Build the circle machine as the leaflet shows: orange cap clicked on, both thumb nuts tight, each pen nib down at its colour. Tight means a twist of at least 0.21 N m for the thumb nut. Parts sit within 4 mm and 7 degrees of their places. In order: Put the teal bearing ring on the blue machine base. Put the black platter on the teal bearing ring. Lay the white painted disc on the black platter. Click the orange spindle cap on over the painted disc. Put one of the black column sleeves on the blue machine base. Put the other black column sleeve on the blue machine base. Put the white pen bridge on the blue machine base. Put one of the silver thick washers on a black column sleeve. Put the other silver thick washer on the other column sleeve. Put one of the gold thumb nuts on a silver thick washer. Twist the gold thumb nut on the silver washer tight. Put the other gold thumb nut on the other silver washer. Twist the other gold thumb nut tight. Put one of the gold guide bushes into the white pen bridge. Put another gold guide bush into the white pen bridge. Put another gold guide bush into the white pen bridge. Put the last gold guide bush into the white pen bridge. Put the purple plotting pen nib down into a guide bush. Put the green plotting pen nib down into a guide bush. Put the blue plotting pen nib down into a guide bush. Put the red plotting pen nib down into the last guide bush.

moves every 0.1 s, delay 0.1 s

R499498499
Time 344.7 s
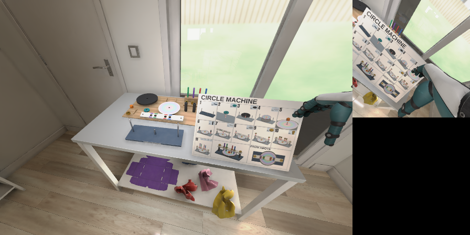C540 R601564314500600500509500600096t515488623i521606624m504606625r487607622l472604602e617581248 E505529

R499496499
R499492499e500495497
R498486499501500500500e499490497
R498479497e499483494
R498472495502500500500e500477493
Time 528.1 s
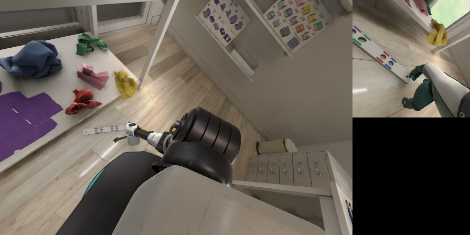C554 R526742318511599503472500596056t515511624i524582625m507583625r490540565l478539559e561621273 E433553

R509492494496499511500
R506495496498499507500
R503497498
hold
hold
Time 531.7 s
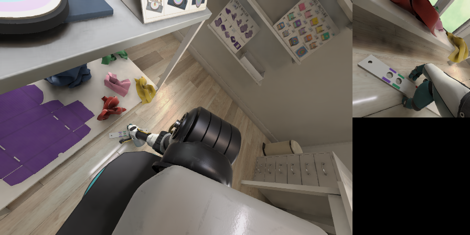C554 R527748315500600500471500596056t515511624i523582625m506583625r490540565l478539559e553623274 E433553

hold
R499500500
R500500500
R500500500
R500498500
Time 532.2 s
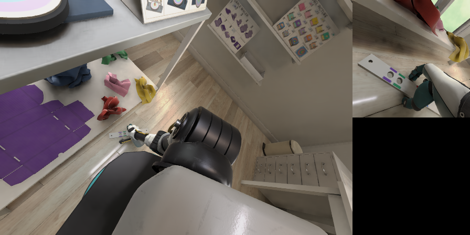C554 R527749316500600500471500596056t515511624i523582625m506582625r490540565l478539559e550624274 E433553

Ri501501500
hold
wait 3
Rt500505500i500495500m500495500
hold
Rt500505500
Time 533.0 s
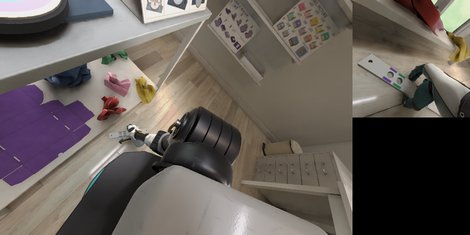C554 R527749316500600500471500596051t515513624i524580625m506579625r490540565l478539559e551623274 E433553

Rt500505500i500495500m500496500
Ri500495500m500496500
Ri500495500m500496500
Rt500505500i500495500m500496500
R500499499i500495500m500496500
Rt500505500i500495500m500496500
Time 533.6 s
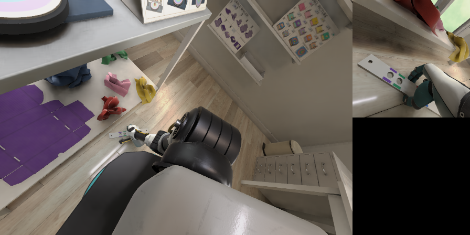C554 R527749316500600500471500596041t515517624i524575625m506572625r490540565l478539559e551623274 E433553

Rt500500499i500495500m500496501
Rt500501500i500494500m500501501
hold
Ri500493499
Ri500492499
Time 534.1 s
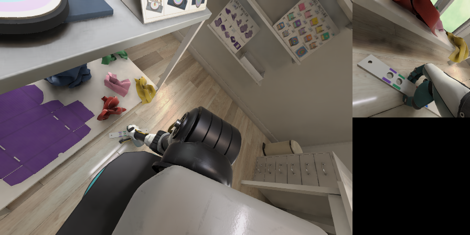C554 R527749316500600501471500596039t515517625i524572626m506571626r490540565l478539559e550624274 E433553

R501499497
R501498497t501508499i499497499m500495499
Rt501518497i498493498m500491497r500501498l501501498
Rt502527493i498488496m500487495r500500497
Rt502526493i498486496r500500497l501501497
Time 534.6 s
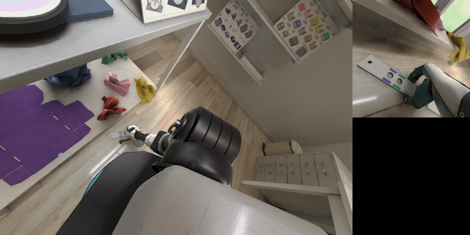C554 R527749315500600500471500596034t515520624i524569625m507569625r490540563l479540558e551623274 E433553

Rt502526493i498486496m499488496r500500497
R500497500r500500497l500500498
Rr500500497l500500498
Rr500500497l500500498
hold
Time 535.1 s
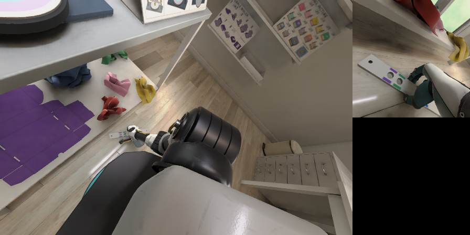C554 R527749315500600500471500596034t515520624i523569625m506569625r490540558l479540554e552623274 E433553

Rr500501498l500501498
hold
R500498500
Rt502526493r500501498l500501498
hold
R500497500
R500493500r499502499
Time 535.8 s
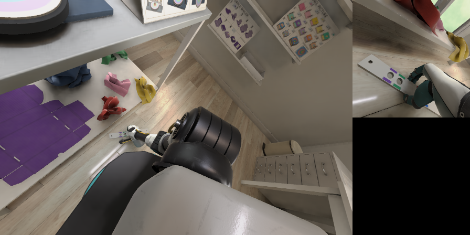C554 R527749315500600500471500596034t515520624i523569625m506569625r490542556l478542551e552623274 E433553

R501488500
R501483500
R500479500
R500476500
R500476499
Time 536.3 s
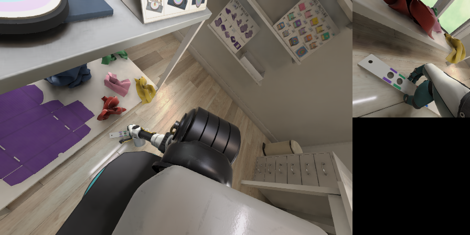C554 R527742315501600500471500596034t515520624i523569625m506569625r490543556l478542551e565620273 E433553

R500477500
R499480500
hold
hold
hold
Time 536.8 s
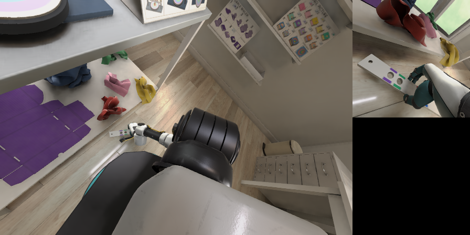C554 R527734315501600500471500596034t515520624i523569625m506569625r490543556l478542551e573617272 E433553

hold
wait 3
B499500501
B496498505
B491496513
B486493522
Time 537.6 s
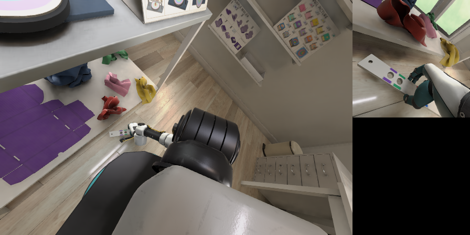C554 R527735315500600500471500596034t515520624i523569625m506569625r490543556l478542551e573617272 E433553

B480491530
B475488538
B470486546
B465483553
B460480560
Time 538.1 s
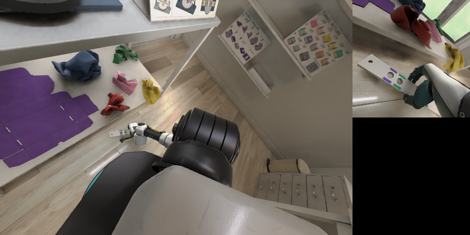C554 R527734315500600500471500596034t515520624i523569625m506569625r490543556l478542551e572617272 E433553

B457478565
B454477570
B452475575
B450473578
B447472581
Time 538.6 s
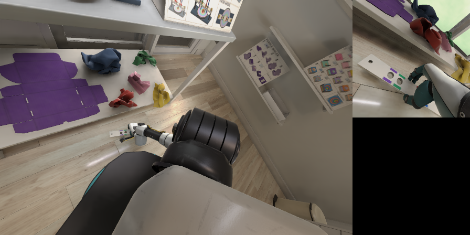C554 R527735315500600500471500596034t515520624i523569625m506569625r490543556l478542551e571617272 E433553

B445472584
B445471586
B445471585
B446471584
B446471583
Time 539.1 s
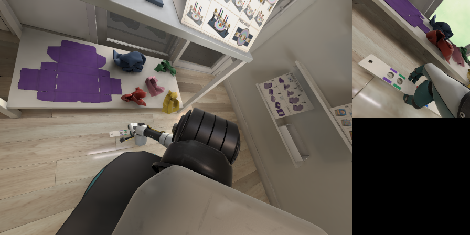C554 R526735316500600500471500596034t515520624i523569625m506569625r490543556l478542551e571617272 E433553

B448473580
B450474577
B453476572
Rt501526493i499486497 B456477569
B459479563
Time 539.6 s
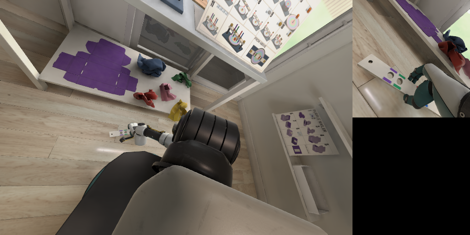C554 R527735315500600500471500596034t514520624i524569625m506570625r490543556l478542551e571617272 E433553

B463482556
B468484549
B473487542
B477489535
B482492526
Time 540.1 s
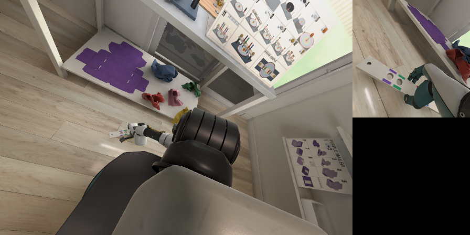C555 R527735315500600500471500596034t513520624i524569626m506570625r490543556l478542551e572617272 E433553

B488495518
B494497509
hold
hold
Rt504526493
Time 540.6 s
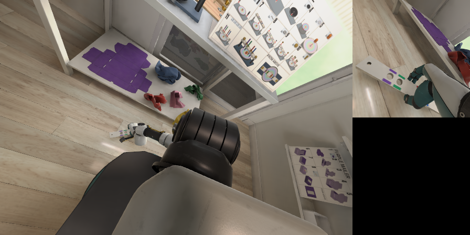C554 R527735315500600500471500596034t513520624i524569626m506570625r490543556l478542551e572617272 E433553

hold
hold
R501488500500501500500
R501477500500502500500
R501469500500502500500
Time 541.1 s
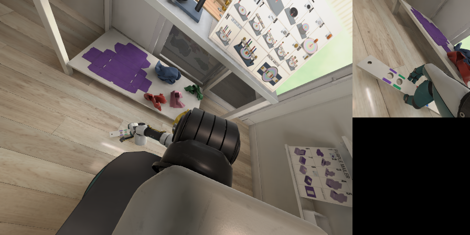C554 R527730315500600500472500596034t514520624i524569626m506570625r490543556l478542551e576616272 E433553

R501468500500502500500
R501468500500502500500
R501468500500502500500
R501469500500502500500
R501473500500502500500
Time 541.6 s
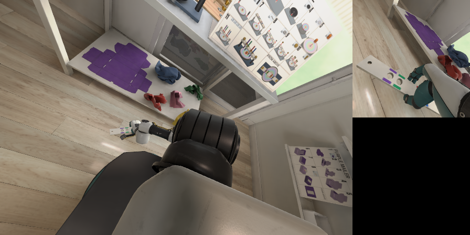C554 R527716315500600500475500597034t514520624i524569626m506570625r490543556l478542551e587609275 E433553

R500483500
hold
hold
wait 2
R500497499
R499495500
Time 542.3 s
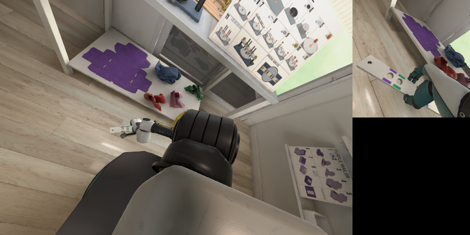C554 R527713315500600500476500597034t514520624i524569626m506570625r490543556l478542551e589607276 E433553

R499491501501500501500e500495500
R498488502e499492499
R498484501e498488497
R499482500e498485497
R499478500e498481497
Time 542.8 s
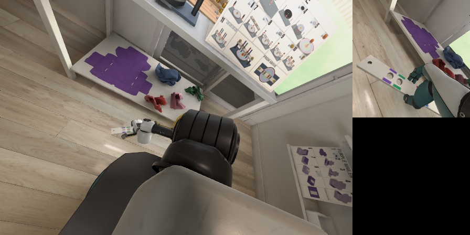C555 R521715318499600501475499597034t514520624i524569626m506570625r490543556l478542551e584611278 E433553

R499475500500500500500e499478496
R499472500e500476497
R500469500500500500500e502474498
R500470500e501475497
R500472500e500475497
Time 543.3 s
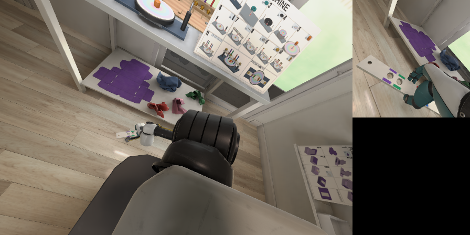C557 R512718323499600501474499597034t514520624i524569626m506570625r490543556l478542551e576614282 E433553

R500475499e498477496
R501474499e499476496
R500474500e499476496
R500475500e498477497
R500475499e498477497
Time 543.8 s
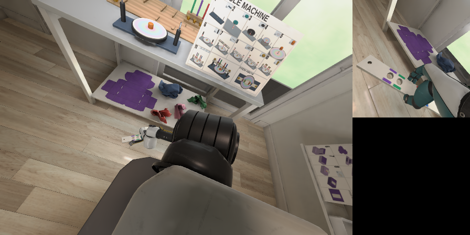C557 R502723327499600500473499596034t514520624i524569626m506570625r490543556l478542551e567619285 E433553

R501475499e499476497
R501475500e499476497
R501475500t504526493i498486496m500488497e499476498
R500475499e499477497
R500475499e499477497
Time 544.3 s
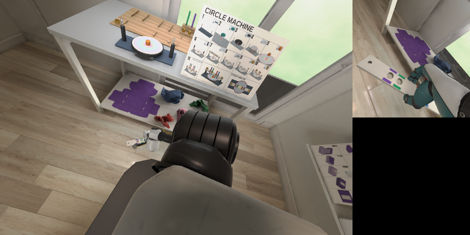C557 R493727330499600500472499596034t515520624i524569626m506569626r490543556l478542551e558624287 E433553

R500476499e499477497
R501476499e499477498
R501476499e499477498
R501475500e500476499
R500475500e500477499
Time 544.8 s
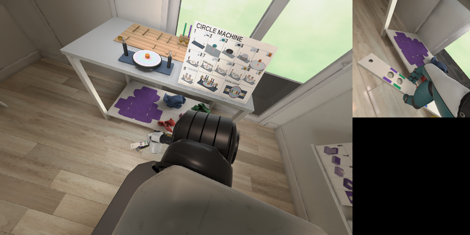C557 R486729333499600500471499596034t515520624i524569626m506569626r490543556l478542551e550627289 E433553

R500475500e500477499
R501476499e500478498
R501476499e500477499
R500476499e499477499
R500475499e499477499
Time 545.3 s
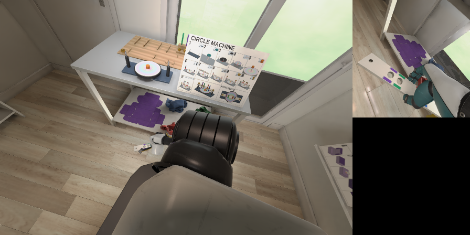C556 R481731335499600500471499596034t515520624i524569626m506569626r490543556l478542551e545627291 E433553

R501476499e499477499
R501475499e500476499
R501475499e500476499
R500475499e500476500
R501475499e500477500
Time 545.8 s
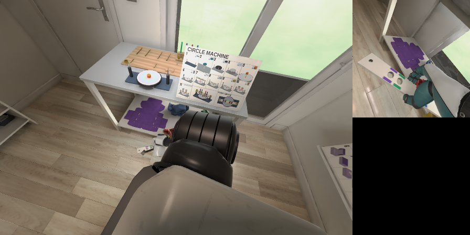C556 R476732337499600500471499596034t515520624i524569626m506569626r490543556l478542551e539629292 E433553

R500475499e499477500
R501476499e498477500
R500475499e499476500
R500475500500500499500e499476500
R500476500e499477500
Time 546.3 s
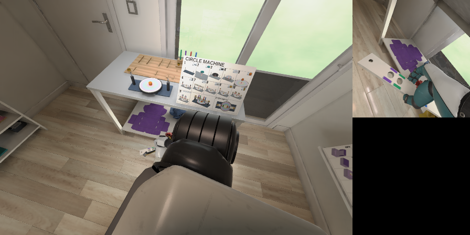C555 R472733338500600500471500596034t515520624i524569626m506569626r490543556l478542551e535630293 E433553

R500477499e499477500
R500476499e500477500
R501476499t501526493i499486496m499488495e500476500
R501478500e498476500
R501481499e495477500
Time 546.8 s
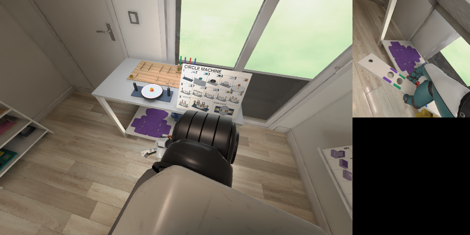C554 R470734339500600500471500596034t515520624i524569626m506569626r490543556l478542551e533629294 E433553

R499484499e494480500
R500488499e496486501
R499492500e498492501
R500495500
hold
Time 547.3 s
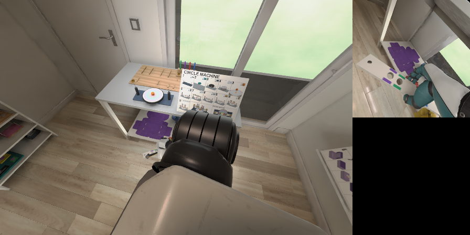C554 R469736340500600500471500596034t514520624i525569626m506569626r490543556l478542551e530630294 E433553

hold
hold
hold
R499495499
R499488499e500491501
R499480500t503526493e499481501
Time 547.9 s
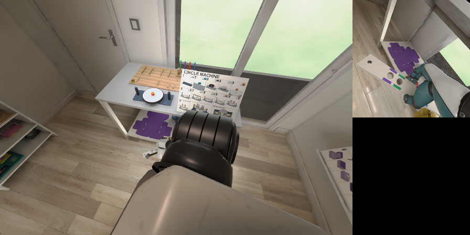C554 R469735340500600500471500596034t514520624i525569626m506569626r490543556l478542551e531629294 E433553

R499473500e499474501
R500473499e500474501
R500476499e499476501
R501483499e498481501
hold
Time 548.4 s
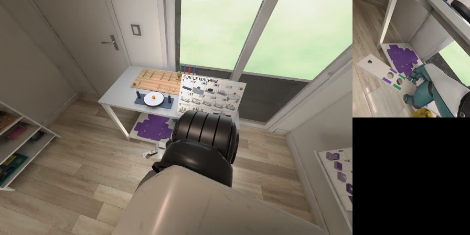C554 R468735340500600500471500596034t514520624i525569626m506569626r490543556l478542551e529629295 E433553

hold
hold
hold
R499497500
hold
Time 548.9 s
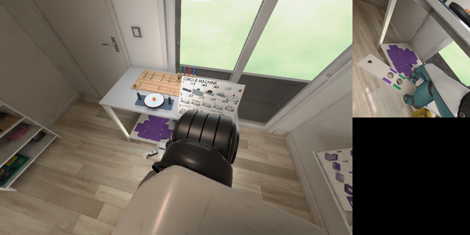C554 R468736340500600500471500596034t514520624i525569626m506569626r490543556l478542551e529630294 E433553

R495496500500501500500
R484491500500502500500
R466483500501504500500
R449474500501506499500
R437465500501508499500
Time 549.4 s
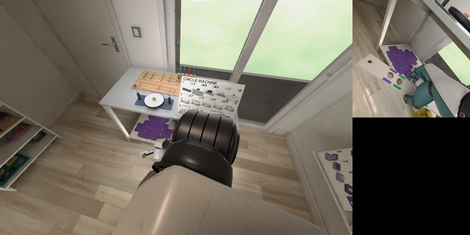C554 R455730340500600501477499597034t514520624i525569626m506569626r490543556l478542551e523631294 E433553

R431456498500509500500
R431451497500509500500
R439451495500508500500
R452457494499507500500
R468468495499505500500t504527493
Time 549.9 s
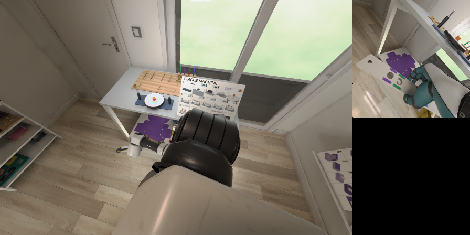C554 R427709339500600500490500600034t515520624i525569626m506569626r490543556l478542551e505632292 E433553

R483481497
hold
hold
hold
hold
hold
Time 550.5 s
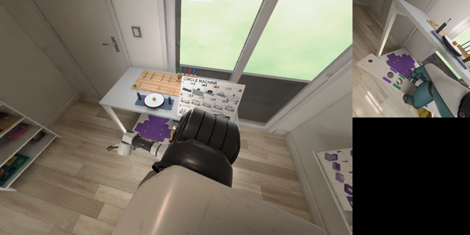C554 R424706338500600500491500600034t516520624i525569626m506569625r490543556l478542551e501631291 E433553

R501499499
hold
hold
R500498499
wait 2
R512508499
R526519499500499500500
R540529499500497500500t502527493m500489496
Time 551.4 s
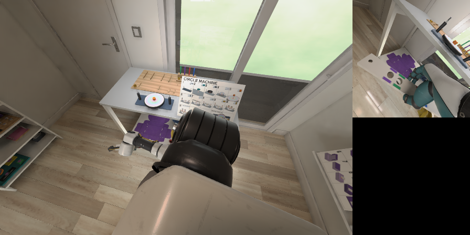C554 R430712338500600500490500600034t516520624i525569626m506569625r490543556l478542551e505632291 E433553

R544532499500496500500
R548535499500496500500
R548536498500497500500
R548536499500497500500
R547536499500497500500
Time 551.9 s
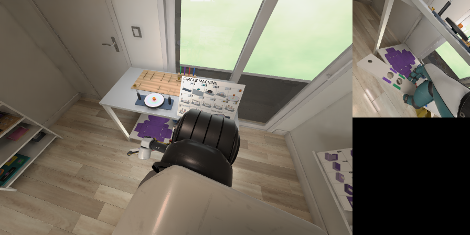C554 R450727338500600500485500599034t515520624i525569626m506569626r490543556l478542551e517632292 E433553

R548537499500497500500
R547536499500497500500
R547536499500496500500
R546534499
R537527500501497500500
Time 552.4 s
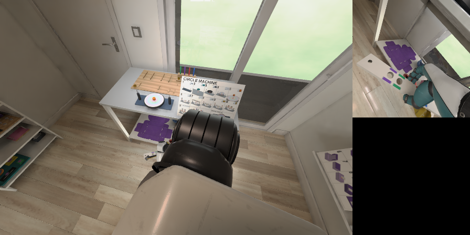C554 R475747338500600500479500598034t515520624i525569626m506569626r490543556l478542551e521632293 E433553

R527520500
R514510499
R505503499
hold
hold
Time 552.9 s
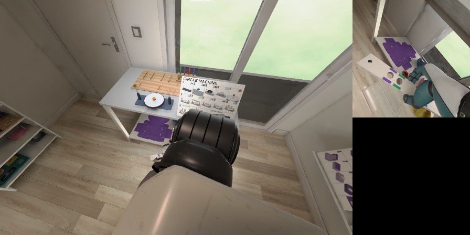C554 R480751338500600500478500598034t515520624i525569626m506569626r490543556l478542551e518632294 E433553

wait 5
R505501494500494500500
R510504489499487500500
R515505489500483499500
R513502494500482500500
R512501496500481500500
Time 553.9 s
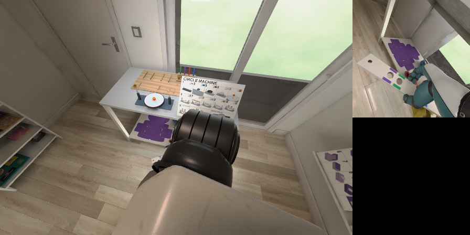C554 R485753335500600500460500592034t515520624i525569626m506569626r490543556l478542551e522632293 E433553

R511499498500481500500
R509497499500481500500
R509496500500481500500
R507495501500481500500
R506494502500480500500
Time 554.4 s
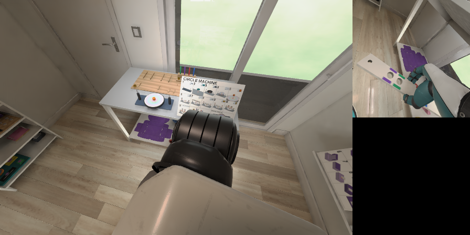C554 R489753334500600500435500576034t515520624i525569626m506569626r490543556l478542551e527630295 E433553

R505493503500480500500
R503492504500480500500
R502491505500480500500
R500489504500480500500
R500488505500480500500
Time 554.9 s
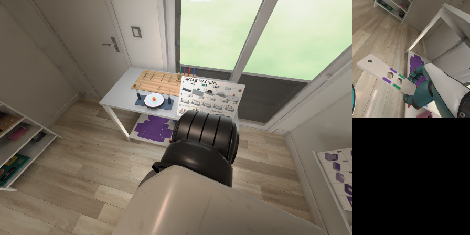C554 R491751336500600500414500551034t515520624i525569626m506569626r490543556l478542551e530629299 E433553

R498487505500481500500
R494483505500484500500
R490480503500487500500
R491484500
R495492500500497499500
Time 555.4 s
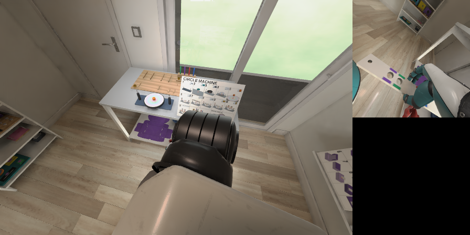C554 R489744338500600500403500525034t515520624i525569626m506569626r490543556l478542551e535627299 E433553

R498497499
R498498499500500500500
hold
hold
hold
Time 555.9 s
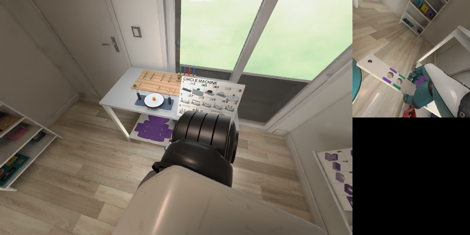C554 R488744338500600500403500524034t515520624i525569626m506569626r490543556l478542551e535627299 E433553

R491488500
R483478500500501500500
R476472499500504500500
R474472499500507500500
R472472499501510500500
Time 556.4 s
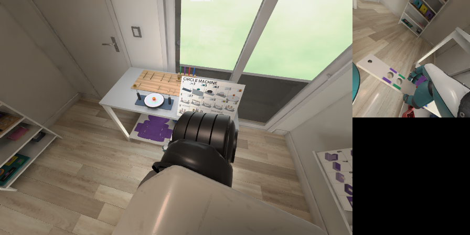C554 R482736338500600499404500527034t515520624i525569626m506569626r490543556l478542551e540627293 E433553

R470471500501511500500
R465469501501513500500
R462467502500515500500
R459464503500517500500
R457460504500518500500
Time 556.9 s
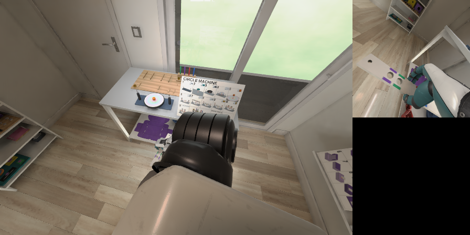C554 R467723339500600500411500546034t515520624i525569626m506569626r490543556l478542551e538629286 E433553

R457456506501519500500
R459455507501519500500
R461452508500520500500
R464451509500520500500
R467449510500520500500
